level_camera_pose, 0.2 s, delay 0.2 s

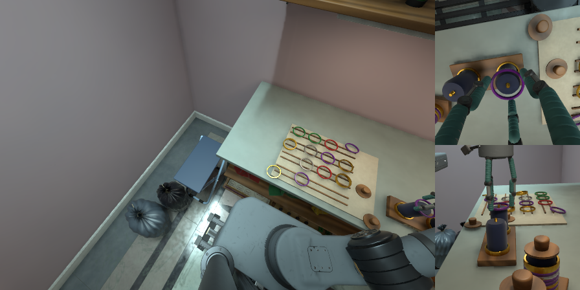R 810 666 98, -1 100 -1, -100 -1 -7, 67. Base. Camera 789, 0 87 49, 100 0 0
R702666275499600499400499493067 B500500500

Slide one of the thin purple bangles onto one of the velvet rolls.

R702681275499600498400499493063
